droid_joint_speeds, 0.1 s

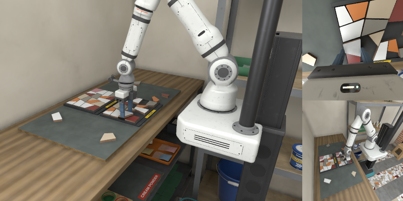R joints -15 34 129 -1 18 18, 448 101 49, 0 -1 -100, -4 -100 1, 51. Torso joints 591. Base. Camera -115 985 573, 41 -82 -40, -89 -46 4

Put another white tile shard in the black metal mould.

[0.00, 0.06, -0.01, 0.00, -0.05, 0.00, 0.59, 0.000, 0.000, 0.000, 0.00]
